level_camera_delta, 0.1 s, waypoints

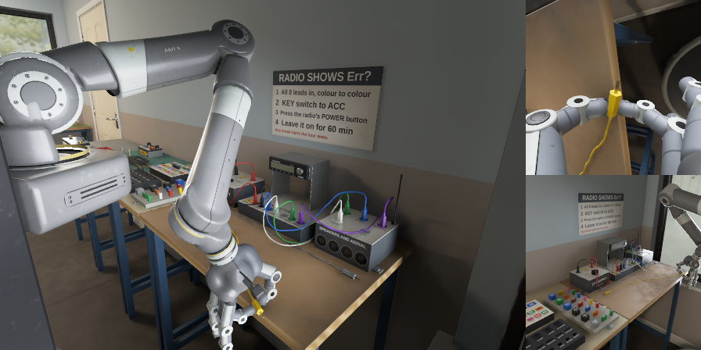R -7 460 508, 36 91 21, -77 42 -48, 8, tips 0 -18 157, 30 98 175, 0 13 159, -30 95 176. Base. Camera 1323, 0 29 96, 100 -1 0

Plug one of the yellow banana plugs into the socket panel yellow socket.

R484487504492467514492t500506498i500498501m500490495r500500500 B499500500
